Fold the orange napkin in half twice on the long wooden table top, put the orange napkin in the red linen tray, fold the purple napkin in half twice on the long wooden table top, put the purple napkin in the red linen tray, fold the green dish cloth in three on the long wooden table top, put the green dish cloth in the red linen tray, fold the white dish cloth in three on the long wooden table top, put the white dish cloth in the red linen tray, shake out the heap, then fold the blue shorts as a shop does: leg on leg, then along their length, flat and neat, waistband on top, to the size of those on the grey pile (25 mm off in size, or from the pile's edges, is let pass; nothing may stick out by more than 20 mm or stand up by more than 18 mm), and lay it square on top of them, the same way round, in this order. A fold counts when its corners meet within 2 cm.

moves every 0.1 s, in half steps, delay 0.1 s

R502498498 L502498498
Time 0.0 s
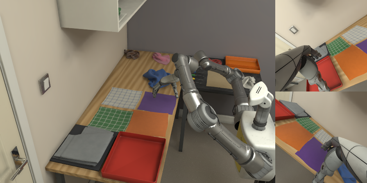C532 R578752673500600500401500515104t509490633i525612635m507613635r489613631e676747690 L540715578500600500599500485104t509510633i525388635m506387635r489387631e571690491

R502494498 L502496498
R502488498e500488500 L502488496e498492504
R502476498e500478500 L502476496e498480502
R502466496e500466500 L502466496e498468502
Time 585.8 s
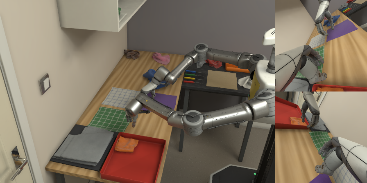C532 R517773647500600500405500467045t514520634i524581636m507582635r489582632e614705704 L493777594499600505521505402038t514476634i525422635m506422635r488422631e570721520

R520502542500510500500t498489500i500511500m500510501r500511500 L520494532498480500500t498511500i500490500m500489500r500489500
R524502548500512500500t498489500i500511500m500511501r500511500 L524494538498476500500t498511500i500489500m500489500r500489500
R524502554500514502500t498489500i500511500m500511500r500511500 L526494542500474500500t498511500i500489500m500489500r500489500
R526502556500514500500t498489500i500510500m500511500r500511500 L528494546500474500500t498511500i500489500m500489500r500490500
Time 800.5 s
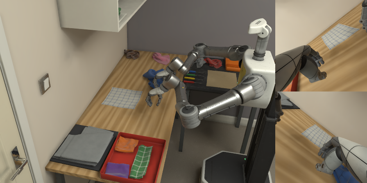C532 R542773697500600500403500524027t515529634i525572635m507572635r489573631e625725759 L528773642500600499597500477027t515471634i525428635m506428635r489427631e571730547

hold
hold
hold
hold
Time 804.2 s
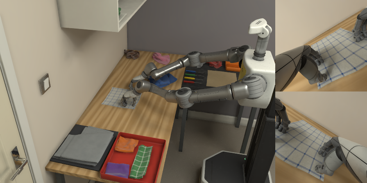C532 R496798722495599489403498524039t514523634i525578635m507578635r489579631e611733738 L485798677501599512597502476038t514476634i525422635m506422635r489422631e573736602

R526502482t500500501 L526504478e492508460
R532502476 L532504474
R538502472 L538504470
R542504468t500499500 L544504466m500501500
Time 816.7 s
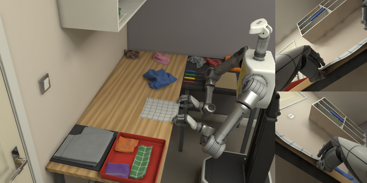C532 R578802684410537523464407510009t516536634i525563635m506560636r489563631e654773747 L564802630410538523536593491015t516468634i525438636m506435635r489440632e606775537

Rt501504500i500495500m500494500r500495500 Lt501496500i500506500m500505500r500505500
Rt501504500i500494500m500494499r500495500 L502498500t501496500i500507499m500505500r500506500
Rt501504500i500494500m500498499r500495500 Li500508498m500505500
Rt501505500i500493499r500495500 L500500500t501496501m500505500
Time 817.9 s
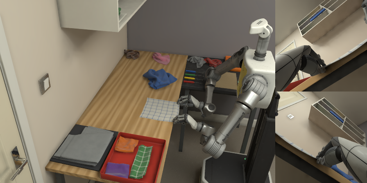C532 R579801684410537523464407510000t518547634i530555636m507557636r489551631e654773747 L565802630410537523536593491000t517456635i526442636m507442637r489448632e606775537

Rt503528487i491482492m499490495 Lt504470485i495520491m499512494
Rt503528487 Lt504470486
Rt503527487 Lt503471487
Rt503527487i494480491 L500502500t503471487i495519492
R498500500t503527487 Lt503471487e494496502
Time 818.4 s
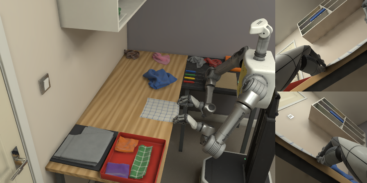C532 R579802684410537523464407510000t518548634i526556636m507556636r489551631e654773747 L565801630410537523536593491000t518454634i526442636m507443636r489448632e606775537

Rt503527487 L500500498t503472487
R498500500t503528487 Lt503472486
R500500500t503528487 L500500498t503472486
R500498500t503528487 Lt503472486
Rt503528487 L500498498t503471486
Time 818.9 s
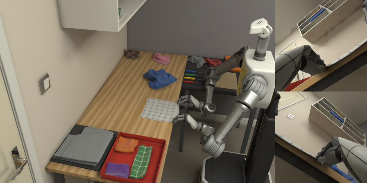C532 R579801684410537523464407510000t518548634i527555636m507556636r489551631e654773747 L565801630410537523536593491000t518454634i525442637m507443636r489448632e605774537

Rt503528487 Lt503471486
R500498500t503528487 L502498500t503471486
Rt503528486 L502498500t503471486
R502496500t503528486 Lt503471486
Rt503528486 L502496500t503471486
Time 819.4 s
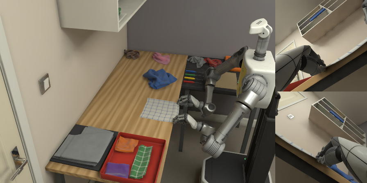C532 R578801684410537523464407509000t518548634i527555636m507556636r489551631e654773747 L565801629410538523536593491000t518454634i525442637m507444636r489448632e605774537

Rt503528487 Lt503471486
R502498500t503528487 Lt503471486
R502496500t503528487 Lt503471486
Rt503528486 L502496498t503471486
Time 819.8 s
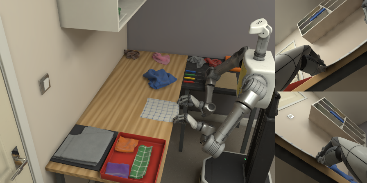C532 R578801684410537523464407509000t518548634i528555636m507556636r489551631e654773747 L565801630410538523536593491000t518454634i525442637m507444636r489448632e605774536

Rt503528486 Lt503471486
Rt503528486 Lt503471486
Rt503528487 Lt503471486
Rt503528487 Lt503471486
R500492500500500496500t503528487 L500492500500500496500t503471486
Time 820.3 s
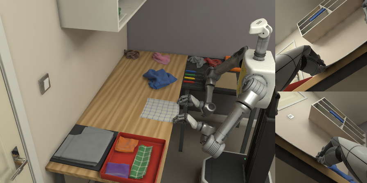C532 R578801684410537523464407509000t518548634i528555636m507556636r489551631e654773748 L565800629410538523536593491000t518454634i525442637m507444636r489448632e605774536

R496484500498500492500t503528486 L498484502498500492500t503471486
R494476502498500488500t503528486 L494476502496500488500t503471486
R492470502496500484500t503528486e488478518 L490470502496500484500t503471486
R488466504494500480500t503528487 L488468504496500482500t503471486
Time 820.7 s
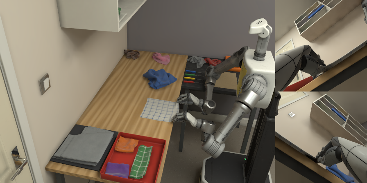C532 R577797685414546522456411511000t518548634i528555636m507556636r489551631e653770750 L563796630414546522544589489000t518454634i525442637m507444635r489449632e604771534

R484466504494500478500t503528487 L486468504496500480500t503471486
R484470504496500478500t503528487 L482468504496500478500t503471486e478474492
R482472504496500480500t503528487 L482470504494500478500t503472486
R480472504494500478500t503527487 L480472504494500478500t503472486
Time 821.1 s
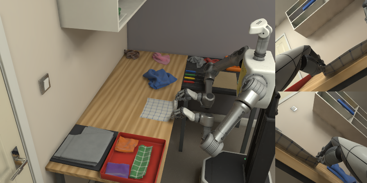C532 R573791686422560520442420514000t518548634i528556636m507556636r489551631e651764754 L560791631422560520558580485000t518454634i525442637m507444635r489449632e600766532

R480474506494500478500t503527487 L480474506494500478500t503472486
R478474506494500478500t503527487e478470512 L478474506494500478500t503472486
R476474506494500478500t503527487 L476474506496500478500t503472487
R476474506496500478500t503527487 L476474504496500478500t503472487
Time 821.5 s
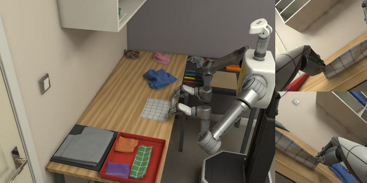C532 R569786687433573517429431518000t518549634i528556636m507556636r489551631e647759757 L555786632434573517571569482000t518454634i525442637m507444635r489449632e596762532

R476472506496500478500t503527487 L476472506494500478500t503472487e470468506
R476470506494500478500t503527487 L476470506494500478500t503472487e466464508
R474470506494500478500t503527487 L474470506494500478500t503472487
R472470506496500478500t503527487 L472470506494500478500t503472487
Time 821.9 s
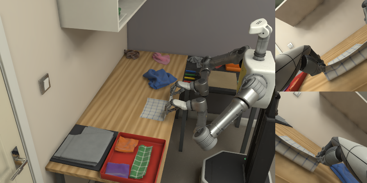C532 R564782688446583513419445520000t518549634i528556636m507556636r489551631e642752759 L550781633447583514581555479000t518453634i525442637m507444635r489449632e589755533

R472468506496500478500t503527487 L472468506494500478500t503472487
R472468508494500478500t503527487e470456506 L472468508494500478500t503472487
R472466508494500478500t503527487e468452504 L472468508496500478500t503472487
R470466508494500478500t503527487e470454502 L470468508496500478500t503472486
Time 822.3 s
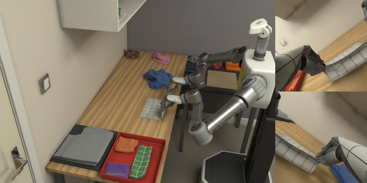C532 R558776690461592510411460522000t518549634i528556636m507556636r489551631e636744760 L544776635461592510589540477000t518453634i525442637m507444635r489449632e583747536

R468468506494500478500t503527487e470456498 L468468508494500478500t503472486
R470468506496500478500t503527487 L468468508494500478500t503472487
R470468508496500478500t503527487 L470468506494500480500t503472487
R468468510496500480500t503527487 L470466506496500480500t503472487
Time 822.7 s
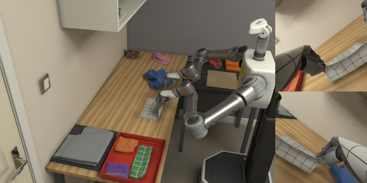C532 R551770691477597506406476523000t518549634i528556636m507556636r489551631e630734760 L537770636477597506594524476000t518453634i525442637m507444635r489449632e577738539

R468466508494500480500t503527487 L468466508496500480500t503472487
R468466508494500480500t503527487 L466466508494500480500t503472487e474452522
R466466508496500480500t503527487 L466468508494500480500t503472486
R466472508496500482500t503527487 L466470508496498480500t503472486i496520491
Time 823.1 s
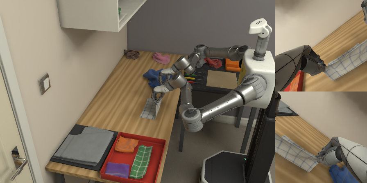C532 R544764693492600502403492524000t518549634i528556636m507556636r489551631e625726758 L531764638492600502597508475000t518453634i525442637m507444635r489449632e572729543

R468478508496500482500t503527487 L468476508496500480500t503472486
R468486508494500480500t503527487 L468486508496500480500t503473487
R466494508494500478500t503527487 L468496508494500480500t503473487i493517492
R466504508496502478500t503527487 L466504508494500480500t503473487
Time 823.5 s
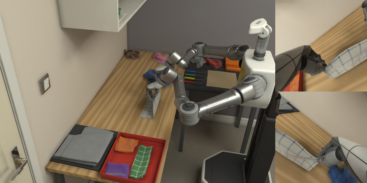C532 R538761694507600498403508524000t518549634i528556636m507556636r489551631e620720755 L524761640508600498597492476000t518452634i528444636m507444635r489449632e569723549

R468510508496502480500t503527487 L466508508496500480500t503473487
R470512506494500482500t503527487e474486474 L470512508496500480500t503474487
R470514508496500484500t503527487e474488472 L470514506496500482500t503474487i494518492
R470516508498500488500t503527487 L470518506496500490500t503474487
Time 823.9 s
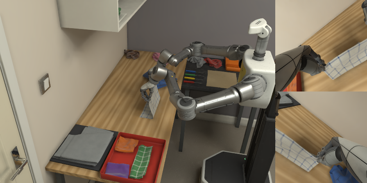C532 R531764696522597494406523524000t518549634i528556636m507556636r489551631e614717749 L517764641523597494594476476000t518451634i527443636m507444635r489449632e566721557

R472520508498500494500t503527487 L472520506498500496500t503474487
R474520506500500498500t503527487 L476520506500500498500t503474487
R478520506500500498500t503527487 L478520506500500498500t503474487
R484516504t503527487 L484518504t503474487
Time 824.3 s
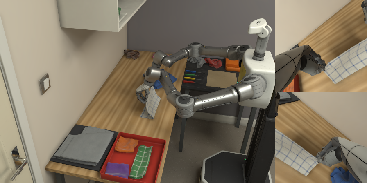C532 R525769698527596493407527524000t518549634i528556636m507556636r489551631e611719745 L511769643527596493593472476000t518451634i528443636m507444635r489449632e566722562

R490512504t503527487 L488512502t503474487
R496506502t503527487 L496506502t503474487
Rt503527487 Lt503474487
Rt503527487 Lt503474487
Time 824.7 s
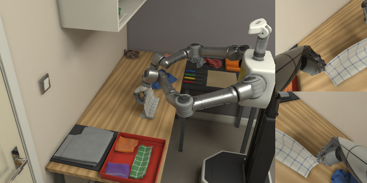C532 R523771698527596493407527523000t518549634i528556636m507556636r489551631e610720744 L510771644526596493593473476000t518451634i528443636m507444635r489449632e566723563

Rt503527487 L502498498t503474487
Rt503527487 Lt503474487
Rt503527487 Lt503474487
Rt503527487 Lt503474487
Rt503527487 Lt503474487
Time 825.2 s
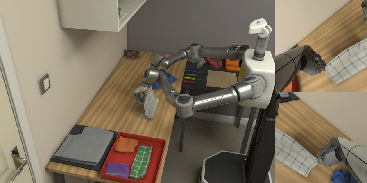C532 R523771698526596493407527523000t518549634i528556636m507556636r489551631e610720744 L509771643526596493593473476000t518451634i528443636m507444635r489449632e566723563

Rt503527487 Lt503474487
Rt503527487 Lt503474487
R498498500t503527487 L498498500t503474487
R494498500t503527487 L494498502t503474487
R490498502t503527487 L490498502t503474487
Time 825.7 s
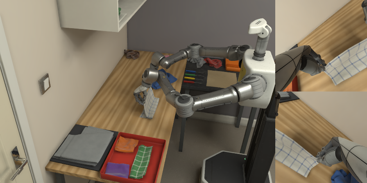C532 R523771698526596493407527524000t518549634i528556636m507556636r489551631e610720743 L509771644526596493593473476000t518451634i528443636m507444635r489449632e566723564

R486498502t503527487 L486498502t503474487
R484498502t503527487 L484498502500500500500t503474487
R486498504t503527487 L484498502t503474487
R490498504t503527487 L488498502t503474487
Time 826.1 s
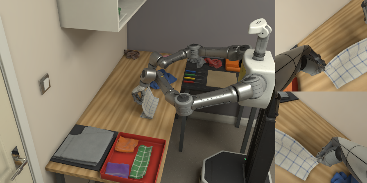C532 R519771699526596493407527524000t518549634i528556636m507556636r489551631e608719741 L505771644527596493593472476000t518451634i528443636m507444635r489449632e565722566

R494498500t503527487 L494498504t503474487
R498498500t503527487 Lt503474487
Rt503527487 Lt503474487
Rt503527487 Lt503474487
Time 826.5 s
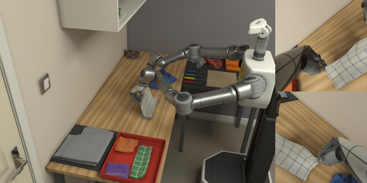C532 R518771699526596493407527523000t518549634i528556636m507556636r489551631e608719740 L504771645527596493593473476000t518451634i528443636m507444635r489449632e565722567

Rt503527487 L502498498t503474487
Rt503527487 Lt503474487
Rt503527487 Lt503474487
Rt503527487 Lt503474487
Rt503527487 Lt503474487
Rt503527487 Lt503474487
R502500500500500502500t503527487 L502498500500500502500t503474487
R502502500502500504500t503527487 L504500500502500506500t503474487
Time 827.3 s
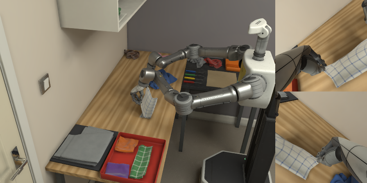C532 R518771699526596493407527524000t518549634i528556636m507556636r489551631e608719740 L504771645526596493593473476000t518451634i528443636m507444635r489449632e565722567

R504504500502500508500t503527487 L504504498502500510500t503474487e502504490
R504506500502500514500t503527487 L504508498502500512500t503474487
R504508500504500516500t503527487 L504508498504500514500t503474487
R506510500504500516500t503527487 L504508498504500516500t503474487
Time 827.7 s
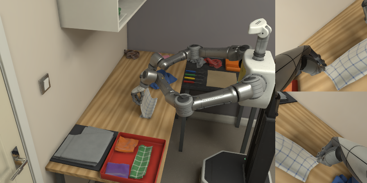C532 R518773700517598496405518524000t518549634i528556636m507556636r489551631e610722743 L504773645518598495595482476000t518451634i528443636m507444635r489449632e566724563

R506510500504500518500t503527487 L504510496504500518500t503474487
R506508498504500518500t503527487 L506510498506500518500t503474487
R506508498504500518500t503527487 L508510498506500518500t503474487
R508508498504500518500t503527487 L508506498504500518500t503474487
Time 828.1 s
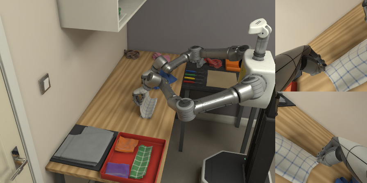C532 R518775699505600499403505524000t518549634i528555636m507556636r489551631e614726746 L504775644505600499597495475000t518452634i528444636m507444635r489449632e568729558

R514508498504500518500t503527487e516518514 L512508496504500518500t503474487
R518506496504500518500t503527487e518518514 L518506496504500518500t503474487
R522508496504500518500t503527487e520522514 L522508496504500518500t503474487
R524508494504500518500t503527487 L522508494504500518500t503474487
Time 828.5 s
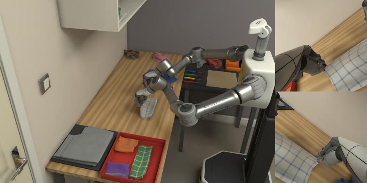C532 R520776699491600502403491524000t518549634i528555636m507556636r489551631e618730750 L506776644491600502597509475000t518452634i528444636m507445635r489449632e570733554

R522510494504500518500t503527487 L522510494504500518500t503474487
R520508494504500516500t503527487 L522510494506500516500t503474487
R522512496504500516500t503527487 L522512496506500516500t503474487e514522484
R520512496504500516500t503527487 L522512496504500516500t503474487
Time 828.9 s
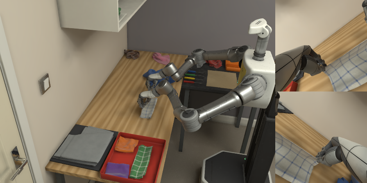C532 R524779698479598506405478524000t518549634i528555636m507556636r489551631e623736752 L510779643479598506595522476000t518452634i528444636m507445635r489449632e574739549

R520514494504500514500t503527487 L522514494502500514500t503473487
R520514494504500514500t503527487 L520514494504500514500t503473487
R520514494502500514500t503527487 L520514494504500514500t503473487
R520514496502500512500t503527487 L518512496504500512500t503473487
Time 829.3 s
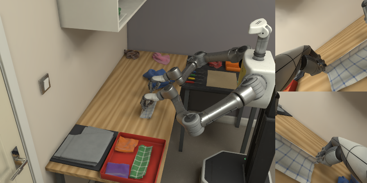C532 R527782697469595508408468523000t518549634i528555636m507556636r489551631e627742753 L514782642469595508592532477000t518452634i528444636m507445635r489449632e577744546

R516510498502500510500t503527487 L514510496502500510500t503473487
R512508498502500508500t503527487 L512510498502500506500t503473487
R508504498t503527487 L508504498500500504500t503473487
R504502498t503527487 Lt503473487
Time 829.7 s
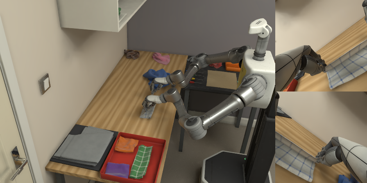C532 R530783697463593509410462523000t518549634i528555636m507556636r489551631e630745753 L516784641464593509590537477000t518452634i528444636m507445635r489449632e580748544

Rt503527487 L502498500t503473487
Rt503527487 Lt503473487
Rt503527487 Lt503473487
Rt503527487 Lt503473487
Rt503527487 Lt503473487
R504500500t503527487 L504500498t503473487
R506502500500500502500t503527487 L506502498502500502500t503473487
R508504498502500504500t503527487 L508506498502500504500t503473487
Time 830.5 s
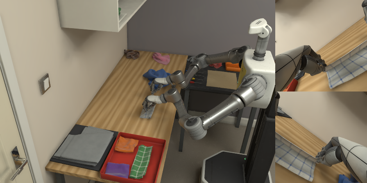C532 R530784697464593509410462523000t518549634i528555636m507556636r489551631e630746753 L516784641464593509590538477000t518452634i528444636m507445635r489449632e580748544

R512508496502500508500t503527487 L512508498502500506500t503473487
R514512496502500508500t503527487 L514510496502500508500t503473487
R514514496502500508500t503527487e510514500 L514514496502500510500t503473487
R514514496502500510500t503527487e510514500 L514516496502500510500t503473487
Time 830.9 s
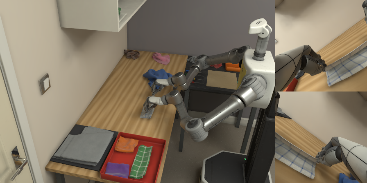C532 R532786696459591511412458522000t518549634i528555636m507556636r489551631e632749753 L518786641459591510588542478000t518452634i528444636m507445635r489449632e582752543

R514516496502500510500t503527487 L514516498502500508500t503473487
R514516498t503527486 L514516498502500506500t503473487
R512516498500500504500t503527486 L514516498502500506500t503473487
R512516498500500504500t503527486 L512516498t503473487e506508498
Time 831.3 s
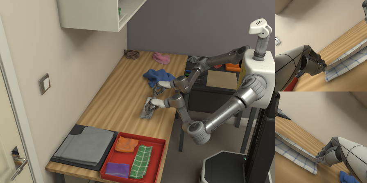C532 R534789695454588512415453522000t518548634i528555636m507556636r489551631e635752753 L520790640454588512585547478000t518452634i528444636m507445635r489449632e585756542

R512516498502500504500t503528487 L510518496500500502500t503473487
R510516498t503528487 L508514496500500502500t503473487
R508514498500500502500t503528487 L510516498500500502500t503473487
R508512498500500502500t503528486 L508512498t503473487
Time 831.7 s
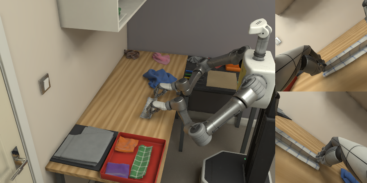C532 R536793695452587512416451521000t518548634i528555636m507555636r489551631e637755753 L522793640453587512585549478000t518452634i528444636m507445635r489449632e587758542

R506510500t503527486 L506508498502500502500t503473487
R504506500t503527486 L504504498t503473487
Rt503527486 Lt503473487
Rt503528487 Lt503473487
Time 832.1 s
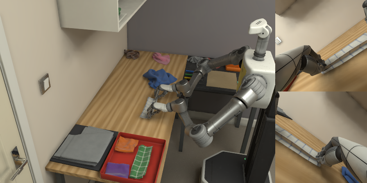C532 R537795695452587512416450521000t518548634i528555636m507555636r489551631e638756752 L523795639452587513584550479000t518452634i528444636m507445635r489449632e588759541

Rt503528487 L502498500t503473487
Rt503528487 Lt503473487
R502498500500500498500t502524489i494484493m499493496r500502500 L502498500498500498500t502477489i494514494m499507496r500498500
R504496500498500492500t500507495i496497497m499502498r500509501 L504498500498500492500t500493496i496503498m500497499r500491500
R506496498496500488500t498488499i497511500m499513499r500517500 L504496498496500488500t498512500i497489500m500487500r500483500
R506496498496500486500t497481501i496514500m500514500r500520501 L504496498496500486500t497519500i499485500m500485500r500480501
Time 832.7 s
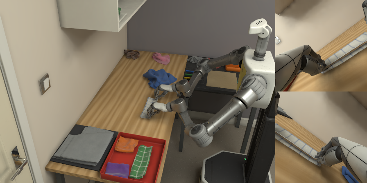C532 R537795695455589511414454522000t518549633i528557636m506558635r489557632e637755753 L523795640455589512586546478000t518452633i527442636m506443635r489443632e587758541

R504498500496500486500t496478501i499516499m500515501r500512499e486480504 L506496498496500484500t497521501i498485499m500485501r500488500
R504496500496500484500t498488501i499510500m500507501r500506499 L506496500496500484500t498511500i499492499m500493500r500495499
R504496498498500484500t499497500i499504500m500502500 L504496500496500486500t499503500m500498500r500499499
R506496498498500486500r500501500 L504496500496500486500i500501500m500501500
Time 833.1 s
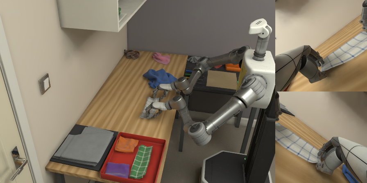C532 R538795695465593509410464523030t515528634i525573635m506573636r489572631e634751753 L524795639465593509590536477029t515472634i525427635m506427635r489428631e585755542

R506496498496500486500 L506496498496500486500e486480506
R504496498496500486500 L506496498496500486500
R504496498498500488500 L504498498498500488500
hold
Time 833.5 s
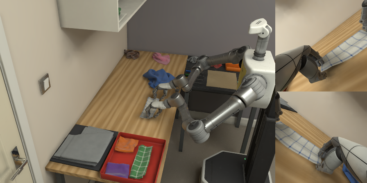C532 R539795694475597506406474524028t515529634i525572635m506572635r489573631e633748754 L525795639475597506594526476028t515471634i525428635m506428635r489427631e582751543

L502496500
hold
hold
hold
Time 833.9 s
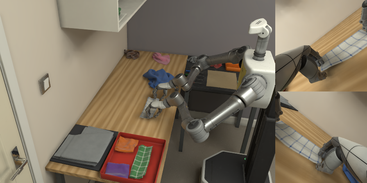C532 R539795694476597506406476524028t515529634i525572635m506572635r489573631e632748754 L526795639476597506594524476028t515471634i525428635m506428635r489427631e582751543

R506500500498500498500 L506500498498500498500
R512500498498500494500 L512500498498500494500
R516498496498500490500 L516498496498500490500
R518496496498500488500 L518496496498500488500
R518494496496500486500 L518494496496500486500
